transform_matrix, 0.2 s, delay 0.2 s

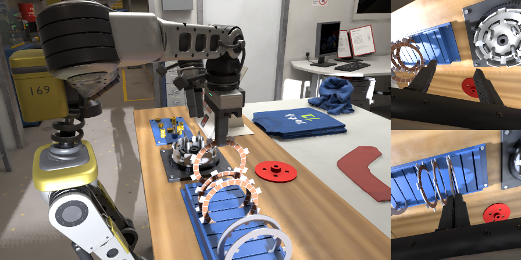R 281 -380 198, 1 5 -100, 18 98 5, 2. L 314 -181 194, -5 -39 -92, 62 71 -34, 66. Base. Camera -13 -915 468, 37 85 -37, 91 -41 -2
right matrix: -0.983 0.183 0.009 0.281 0.183 0.982 0.051 -0.380 0.000 0.052 -0.999 0.198; gripper: 0.002
left matrix: -0.786 0.617 -0.047 0.314 0.582 0.712 -0.393 -0.181 -0.209 -0.336 -0.919 0.194; gripper: 0.066
base: 0.000 0.000 0.000

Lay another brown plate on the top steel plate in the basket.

right matrix: -0.983 0.176 0.054 0.279 0.184 0.940 0.288 -0.363 0.000 0.292 -0.956 0.244; gripper: 0.000
left matrix: -0.767 0.637 -0.080 0.307 0.574 0.625 -0.529 -0.206 -0.286 -0.451 -0.845 0.216
